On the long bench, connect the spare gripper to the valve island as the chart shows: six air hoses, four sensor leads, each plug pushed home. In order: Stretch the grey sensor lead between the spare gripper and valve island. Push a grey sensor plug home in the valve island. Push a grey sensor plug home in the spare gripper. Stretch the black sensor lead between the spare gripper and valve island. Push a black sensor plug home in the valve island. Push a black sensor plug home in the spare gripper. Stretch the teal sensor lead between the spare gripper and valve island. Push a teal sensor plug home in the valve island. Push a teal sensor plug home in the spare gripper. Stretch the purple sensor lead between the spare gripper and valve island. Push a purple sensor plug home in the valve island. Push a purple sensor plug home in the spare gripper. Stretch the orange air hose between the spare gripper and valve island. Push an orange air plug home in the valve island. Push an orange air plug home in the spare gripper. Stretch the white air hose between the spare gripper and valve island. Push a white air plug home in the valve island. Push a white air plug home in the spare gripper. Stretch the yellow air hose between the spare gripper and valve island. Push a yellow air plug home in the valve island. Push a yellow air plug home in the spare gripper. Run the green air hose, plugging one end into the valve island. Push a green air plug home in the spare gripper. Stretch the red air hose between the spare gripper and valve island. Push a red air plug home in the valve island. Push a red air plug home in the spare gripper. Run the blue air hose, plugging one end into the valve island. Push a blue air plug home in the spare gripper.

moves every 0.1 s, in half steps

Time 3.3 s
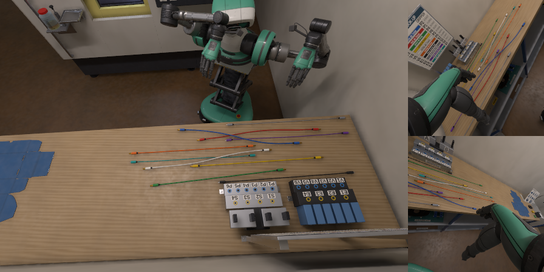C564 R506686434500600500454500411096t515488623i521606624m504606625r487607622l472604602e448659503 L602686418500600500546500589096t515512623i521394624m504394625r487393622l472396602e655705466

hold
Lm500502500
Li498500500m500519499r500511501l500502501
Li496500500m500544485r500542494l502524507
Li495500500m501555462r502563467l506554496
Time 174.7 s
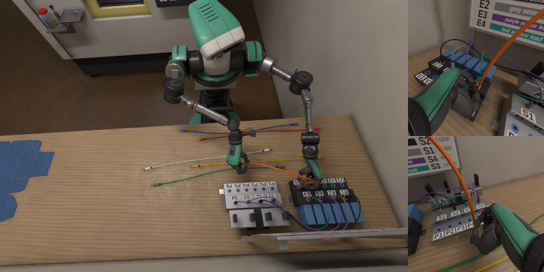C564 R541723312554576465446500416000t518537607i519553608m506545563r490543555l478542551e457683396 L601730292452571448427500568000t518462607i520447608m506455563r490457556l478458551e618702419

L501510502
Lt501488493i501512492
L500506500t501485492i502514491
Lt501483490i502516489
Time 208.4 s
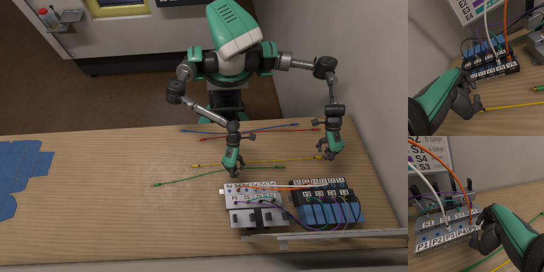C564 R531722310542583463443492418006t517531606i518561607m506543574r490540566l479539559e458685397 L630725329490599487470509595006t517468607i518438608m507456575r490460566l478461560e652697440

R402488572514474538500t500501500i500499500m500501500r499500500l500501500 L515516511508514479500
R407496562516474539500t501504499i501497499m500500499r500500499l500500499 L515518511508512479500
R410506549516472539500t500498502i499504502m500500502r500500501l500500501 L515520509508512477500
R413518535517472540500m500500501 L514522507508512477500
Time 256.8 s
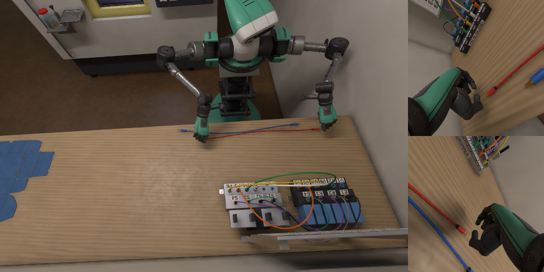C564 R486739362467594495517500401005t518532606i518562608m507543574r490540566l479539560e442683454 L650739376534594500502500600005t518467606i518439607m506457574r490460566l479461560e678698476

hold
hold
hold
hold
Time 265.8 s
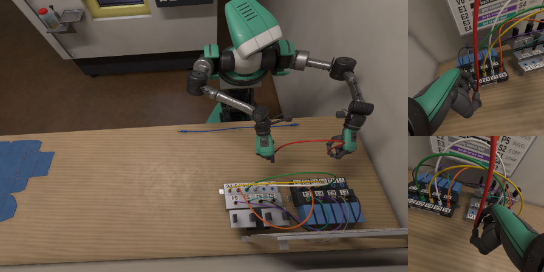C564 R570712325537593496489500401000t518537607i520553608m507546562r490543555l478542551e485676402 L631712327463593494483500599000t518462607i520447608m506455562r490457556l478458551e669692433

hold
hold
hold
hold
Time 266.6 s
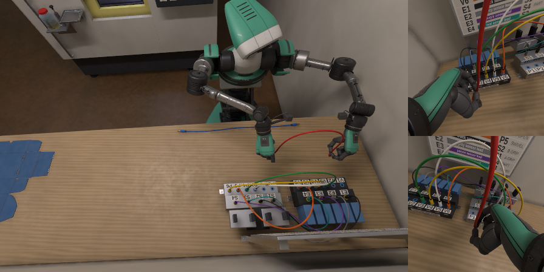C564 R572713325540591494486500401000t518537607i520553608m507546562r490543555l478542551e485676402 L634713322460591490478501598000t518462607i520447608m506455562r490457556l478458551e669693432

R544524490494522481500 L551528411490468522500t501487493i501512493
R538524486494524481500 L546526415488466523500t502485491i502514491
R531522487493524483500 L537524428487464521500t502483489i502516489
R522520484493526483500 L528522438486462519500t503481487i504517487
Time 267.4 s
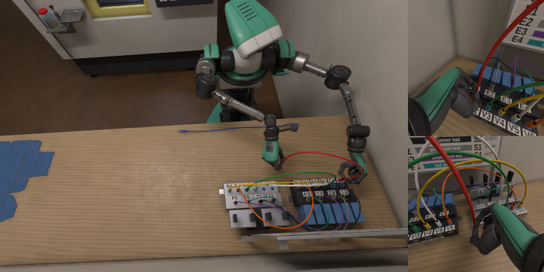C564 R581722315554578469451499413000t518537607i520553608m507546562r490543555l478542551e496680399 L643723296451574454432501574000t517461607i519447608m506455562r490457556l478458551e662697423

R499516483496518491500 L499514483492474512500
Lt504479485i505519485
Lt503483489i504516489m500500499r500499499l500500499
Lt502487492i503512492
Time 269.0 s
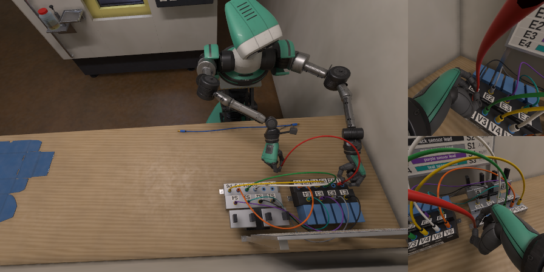C564 R582723314554576465446500416000t518537607i520553608m507546562r490543555l478542551e498681398 L643724294452571448427500568000t518462607i521447609m506455562r490456555l478458551e661697421

L492520506
L491526504
L494522502
L498522501
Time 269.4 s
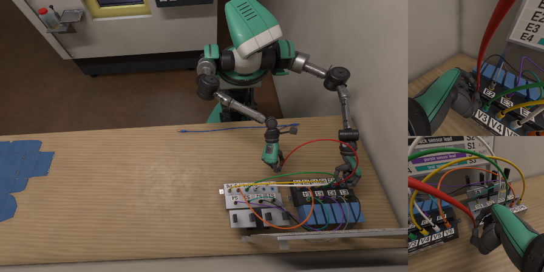C564 R582723314554576465446500416000t518537607i520553608m507546562r490543555l478542551e498681398 L642729295452571448427500568000t518462607i521447609m506455562r490456555l478458551e662699422

L498518501
L500512500
Lt501486492i501513491
Lt501484491i501515490
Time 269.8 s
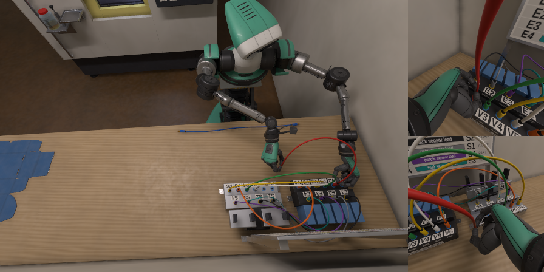C564 R581723314554576465446500416000t518537607i520553608m507546562r490543555l478542551e498681398 L641731295452570448427500568000t518462606i520447608m506455562r490456555l478458551e662700422

Lt502482489i502517488
Lt503480487i504518486
Lt503478486i504520485
Lt503477485i504521484
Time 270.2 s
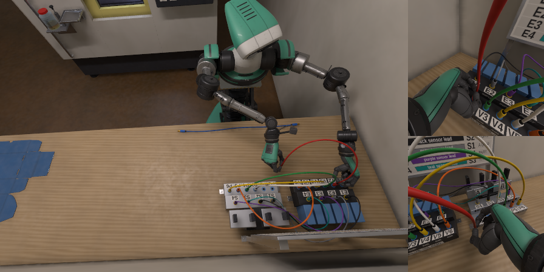C564 R582723314554576465446500416000t518537607i520553608m507546562r490543555l478542551e498681398 L642731295452571448427500568000t517461607i519447608m506455562r490456555l478458551e662700422

Li505521484
L502504499
L505510496
L504516494
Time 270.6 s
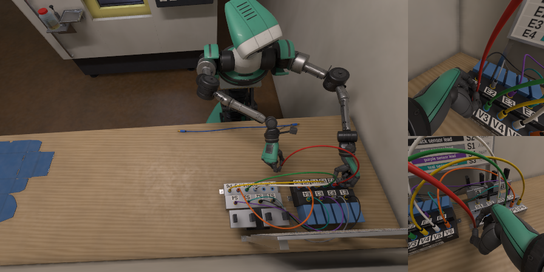C564 R582723314554576465446500416000t518537607i520553608m507546562r490543555l478542551e498681398 L642732294452570448427500568000t517461607i519447609m506455562r490456555l478458551e662700422

L501522493
L499530494
L498536496502498499500
L500540496
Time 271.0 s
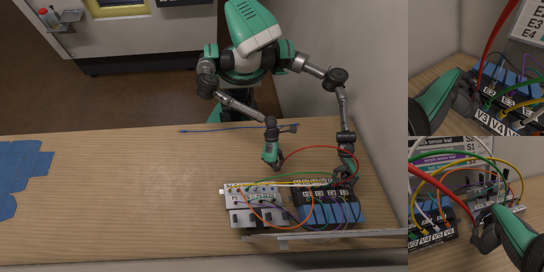C564 R581723315554576465446499416000t518537607i520553608m507546562r490543555l478542551e498681398 L641733294452570447427501568000t518461606i519447608m506455562r490456555l478458551e661701421

hold
L502530495t503478485
hold
hold
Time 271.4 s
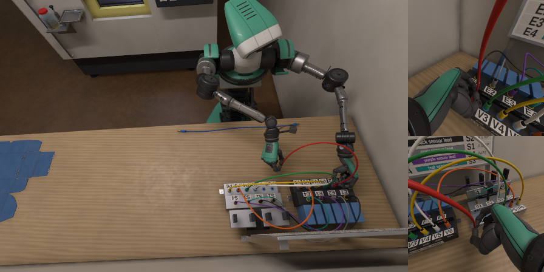C564 R581723315554576465446499416000t518537607i520553608m507546562r490543555l478542551e498681398 L642733294452569447426501568000t518461606i519447608m506455562r490456555l478458551e661701421

R497500488500504500500 L503522497
R493500483499506498500 L503514497t503478486i504520485r500501500e498496496
R490500481499506498500 L503508497t502485491i503513490m500501503r500502502l500501501e498494496
R490500482498506496500 L503506497t500498498i500499497m500502507r500504504l501502505e498494501
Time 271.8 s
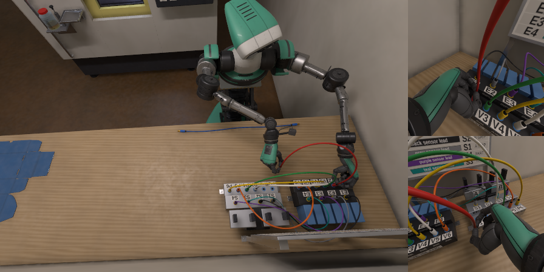C564 R580723312554576462443500418000t518537607i520553608m507546562r490543555l478542551e498682398 L642733294452570448426500568000t518462606i519447608m506456564r490458557l478459551e661701421

R488496483498506496500 Lt499509502i498489500m500499508r500501506l500501506
R488498483498506496500 L502504499t499511503i498487501m500500509r500501508l501502507
R487500486497508499500 Lt499513503i498488501
R489498485497508499500 Lt500507501i500496501r500501504
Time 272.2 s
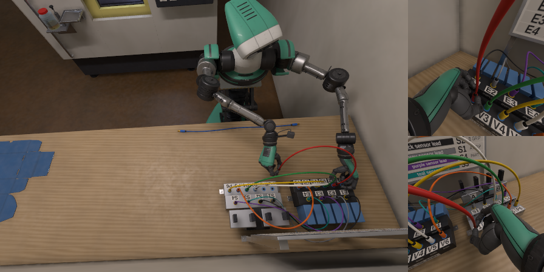C564 R577723308553574459439500421000t518537607i520553608m507546562r490543555l478542551e498682398 L642734294452571448426500568014t517473608i517433608m507456574r490460565l479461559e661700421

R487496486497506497500 Lt500501499l500500501
R487496486498506496500 Lt500498499i500502500r500500501
R488498488499506498500 L504492505
R490496487497506499500 L509486511
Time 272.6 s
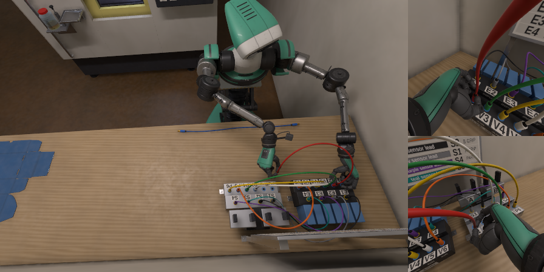C564 R575722305553572456436500423000t518537607i520553608m507546562r490543555l478542551e498682398 L642733294452571448426500568012t517472607i517434608m507456574r490460566l479461560e661700421

R489498485497506497500 L514476522
R490498482498506496500 L513470531502502499500
R491502480499506498500 L503468538501506497500
R494504476 L488472544503510497500
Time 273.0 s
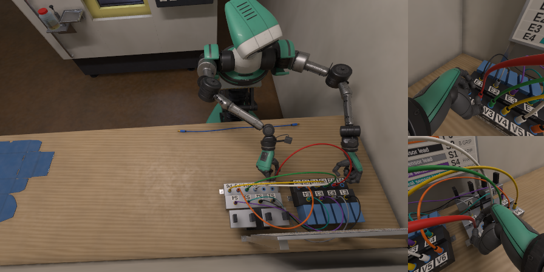C564 R573722301552571453433500426000t518537607i520553608m507546562r490543555l478542551e500684398 L644728301452571449428501569012t517472607i517434608m507456574r490460566l479461560e666699426

R496508471 L470478552505514496500
R499510468 L457482557507518495500
R500510465499502498500 L450484561508520494500
R499510468t501513493i501488493 L451486558508518492500
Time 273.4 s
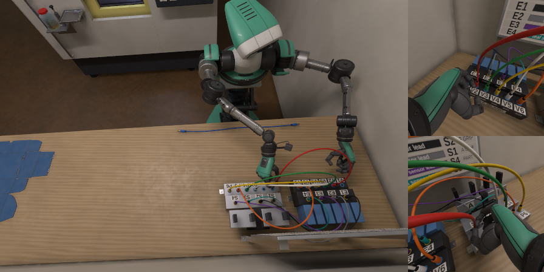C564 R573723294552571452432500426000t518537607i520553608m507546562r490543555l478542551e504688397 L636724313449575458436500577012t517472607i517434608m507456574r490460566l479461560e671698433

R500506480t501515491i502486491 L466490538505512496500
Rt501514492
R499498498t501512493i502489493 L497500503
hold
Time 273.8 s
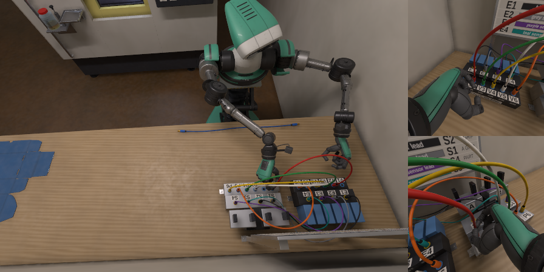C564 R573724292552571452432500427000t518537607i519553608m507546562r490543555l478542551e507690396 L633723316449577461439500579012t517472607i517434608m507456574r490460566l479461560e672698436

R500500500
L500500500
hold
hold
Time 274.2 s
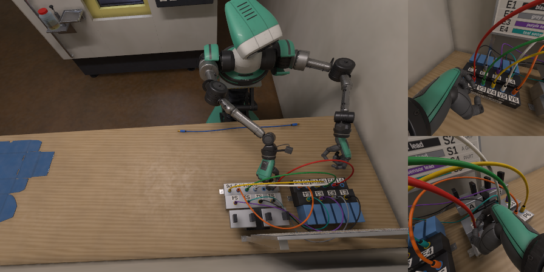C564 R573724292552570452432500427000t518537607i519553608m507546562r490543555l478542551e507690396 L633723316449577461439500579012t517472607i517434608m507456574r490460566l479461560e672698436

hold
R502508504
R502516506
R502520504
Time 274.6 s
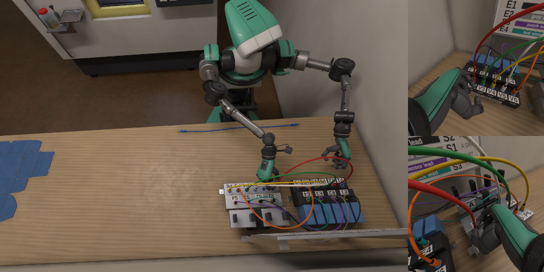C564 R574726293552571452432500427000t518537607i519553608m507546562r490543555l478542551e507690396 L633723316449577461439500579012t517472607i517434608m507456574r490460566l479461560e672698436

R501516502
R500514500
R500514500
hold
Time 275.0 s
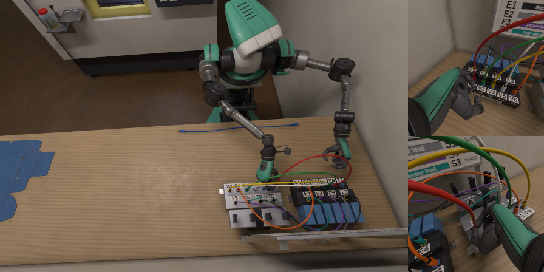C564 R574729293552570452432500427000t518537607i519553608m507546562r490543555l478542551e507691396 L633723316449577461439500579012t517472607i517434608m507456574r490460566l479461560e672698436

Rt501513493i502488493
Rt502515491i503486491
Rt502517490i503484490
Rt502519488i503483488
Rt502521486i504481486
R503510497t503523484i505480484
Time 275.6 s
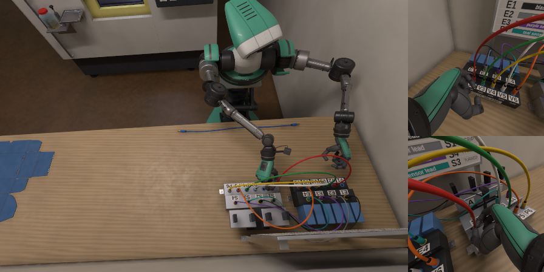C564 R573729293552570452432500427000t518537607i519553608m507546562r490543555l478542551e507691396 L633723316449577461439500579012t517472607i517434608m507456574r490460566l479461560e672698436

R506516493
R507522495
R505522496
R504526498
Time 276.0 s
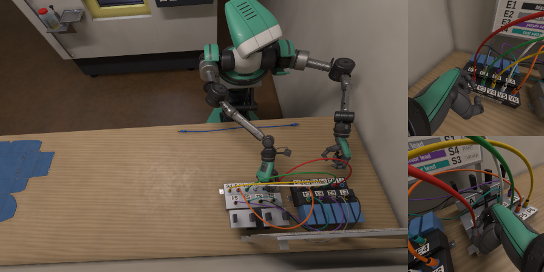C564 R574731292552570451432500427000t518538606i519553608m507546562r490543555l478542551e508693396 L633723316449577461439500579012t517472607i517434608m507456574r490460566l479461560e672698436

R504530498
R505534496t503522485
R504534494i505480485
hold
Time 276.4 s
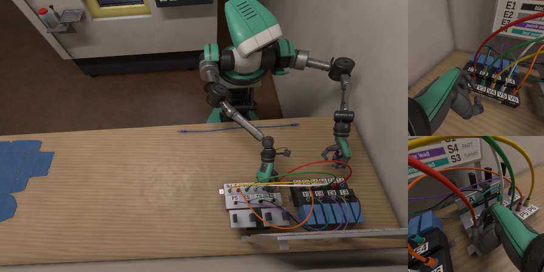C564 R574732292552570451432500427000t518537606i519553607m507546562r490543555l478542551e509694396 L633723317449577461439500579012t517472607i517434608m507456574r490460566l479461560e672698436

R505530496
hold
hold
hold
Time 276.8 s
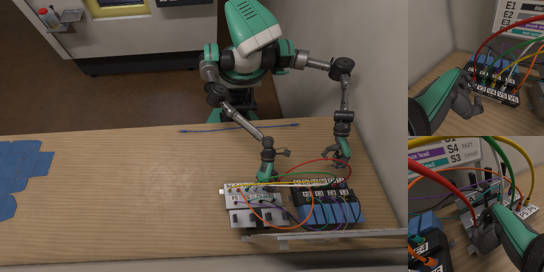C564 R574732292552570451432500427000t518537605i519553607m507546562r490543555l478542551e509694396 L633723317449577461439500579012t517472607i517434608m507456574r490460566l479461560e672698436

hold
hold
hold
hold
R503516497 L510500504503504492500t500496500i500504500
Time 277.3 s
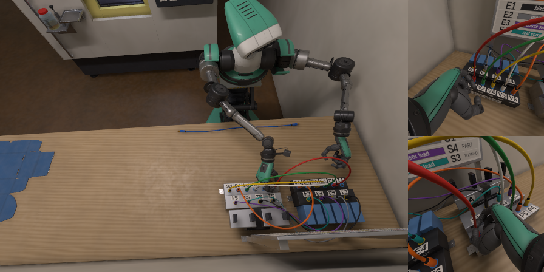C564 R574732292552570451432500427000t518537605i519553607m507546562r490543555l478542551e509694396 L633723317449577461439500579012t517472607i517434608m507456574r490460566l479461560e672698436

R502504499t502522487i504480487r500500501 L522496515508508483500e505488511
R502502499t502516491i503487491m500499503r500499502l500499501 L528494521510510478500e505488511
Rt500502498i500501498m500499506r500499504l501498505 L526492521510512478500t500500499i500502499m500500499e505486511
Rt499492502i498511500m500498508r500498508l501498507 L523496523508512479500t501497498i501505498m500500497r500500498l500500498e505490511
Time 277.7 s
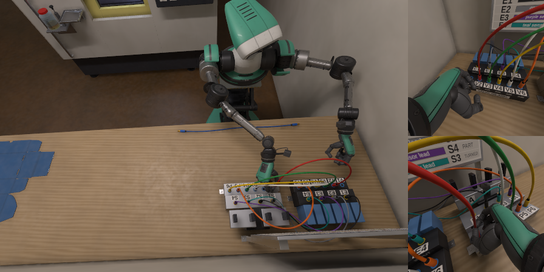C564 R574732292552570452432500427000t518537606i519554607m507545565r490542558l478541552e508694396 L638722321458585468445503583006t517468606i518438608m507456574r490460566l479461560e673696438

Rt499490501i498513501r500499505l501499506 L523496523508510479500t501500500i500501500m499500500r500499500l501500500e502492510
Rt499489502i498512502m499500503 L523500523508510479500t500498499i500503499m499500500r500500499l500500499e503498507
R498496501t500496500i500504501m499500504r500500502l500500502 L522500521510510478500t500501501i500498501m500500502r500500501l500500501
R486480513 L522504521510510478500
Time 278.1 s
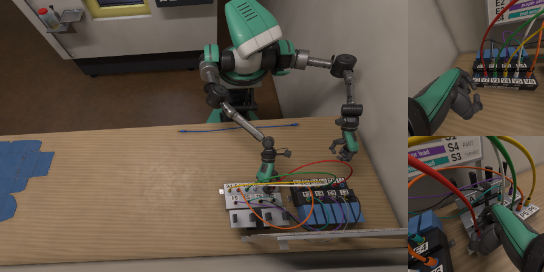C564 R575733292552571452432500427013t517527607i517567608m506544572r490541563l479539558e508694396 L643722326469592476452506587003t518467605i518441607m506457573r490460565l479461559e674695440

R471464528501498502500t500503500i500497500r500499503 L519504520508510479500
R449458543504496509500t500502499i500497499 L519506520508512479500
R436460558506492515500t501509496i501492496m500500498r500500499l500500499 L519508520510512478500
R419466569509486522500t500503500i500497500m500500501r500500501l500500501 L519510520510510478500
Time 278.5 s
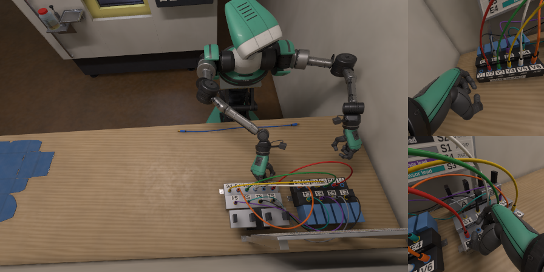C564 R565725300549574454434498425007t518531606i518563607m506543573r490540566l479539559e495685397 L648723330482597484460507591005t518468606i518439608m506456574r490460566l479461560e674695441

R409472578514482529500t500504498i501495498m500500499r500500499l500500499 L519512518508510479500
R406480579517480534500t500497502i500501502m500501501r500500501l500500501 L518514516508510479500
R407486577518480536500t500499500i500497500 L518516516508510479500
R408496570518480536500t501505498i501494497m500500498r500501498l500500498 L516518517508510479500
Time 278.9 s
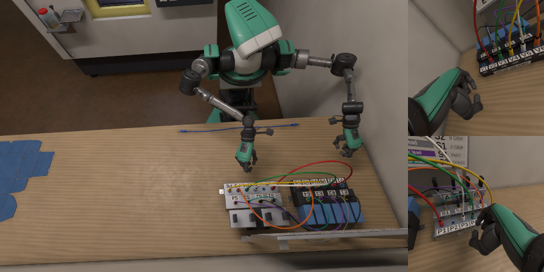C564 R546721316537587467445492417005t518532606i518560608m506544573r490540566l478539559e475676404 L653726334496599491468507594005t518468606i518439608m506456574r490460566l479461560e675695442

R408502561518478538500t500500501i500501500m500500501r500500501l501500500 L515520515509510481500
R410514549522478541500r500500501 L515522515510510478500
R412524539522476543500l500500501 L515522515510510478500
R416534532521476545500 L514522513508510479500
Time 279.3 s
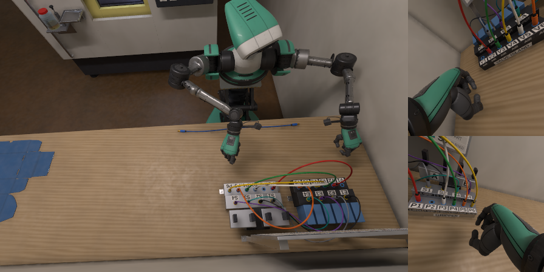C564 R527724327515597483461490409005t518533606i518561607m506544574r490540566l479539559e463675411 L656731337510599497476506597005t518468606i518439608m506456574r490460566l479461560e675696443

R418538526521476545500 L516522513508510479500
R420542526521476545500e480498515 L517522514508510479500
R419542524521474545500 L515522515510510478500
R419542524520474546500 L513522516510510478500
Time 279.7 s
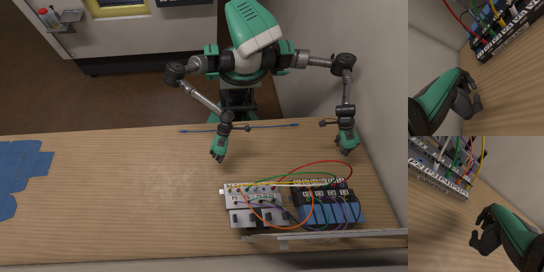C564 R510732333485599497480494402005t518532607i518561607m506544574r490540566l478539559e457675415 L660735340525597502483503599005t518468606i518439608m506456574r490460566l479461560e675696444

R424540521518478542500 L513522514509510481500
R452526514514486527500 L510514509505508487500
L504506505
L501500502500500500500
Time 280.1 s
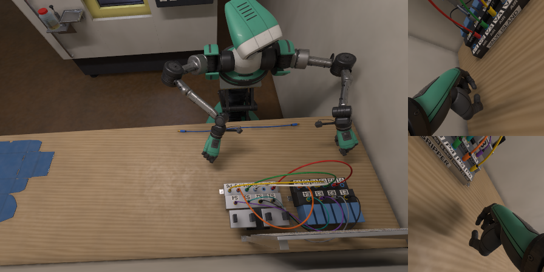C564 R498738336466594503492500400005t518532607i518561607m506544574r490540566l478539559e455676416 L662738342534594504489500599005t518468606i518439608m506456574r490460566l479461560e676697444

R503500501
hold
L500500500 B496496500
B489490500
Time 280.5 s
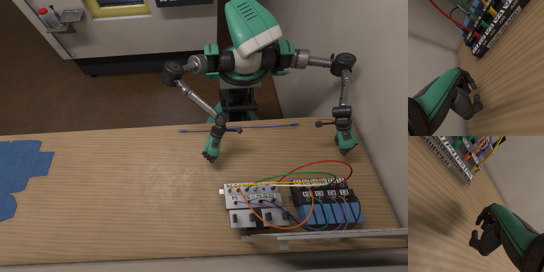C564 R498738336466594503491500400005t518532607i518561607m506544574r490540566l478539559e455676417 L662738342534594504489500599005t518468606i518439608m506456574r490460566l479461560e675697445

B480482500
B472476500
B465470501
B460465501
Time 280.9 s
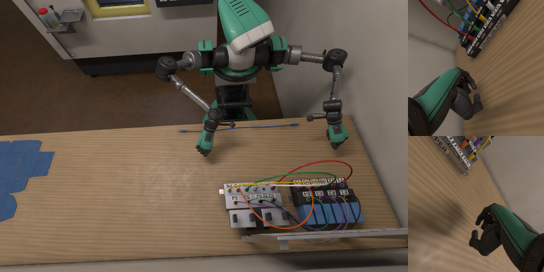C564 R489738346466594503491500400005t518532607i518561607m506544574r490540566l478539559e445676427 L653738353534594504488500599005t518468606i518439608m506456574r490460566l479461560e666697455

B457462500
B455461500
B455461500
B457462501
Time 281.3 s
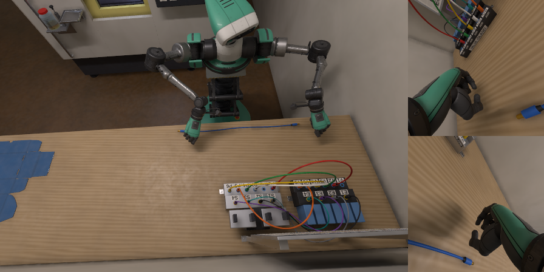C564 R472738364466594503492500400005t518532607i518561607m506544574r490540566l478539559e429676444 L636738370534594504488500599005t518468606i518439608m506456574r490460566l479461560e650697472

B461466501
B466471500
B473477500
B481483500
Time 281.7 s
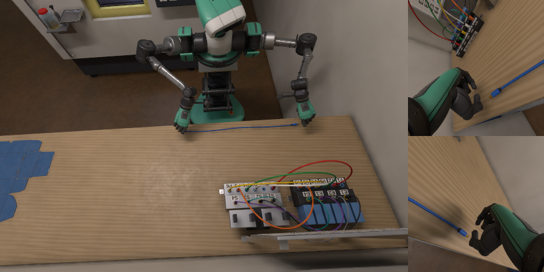C564 R459738378466594503492500400005t518532607i518561607m506544574r490540566l478539559e416676458 L623737384534594504488500599005t518468606i518439608m506456574r490460566l479461560e637697486

B490491500
hold
R503502497
hold
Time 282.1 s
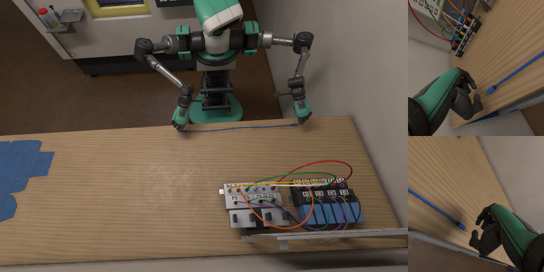C564 R458738380466594503492500400005t518532607i518561607m506544574r490540566l478539559e414676460 L621738386534594504488500599005t518468606i518439608m506456574r490460566l479461560e634697489

hold
hold
hold
hold
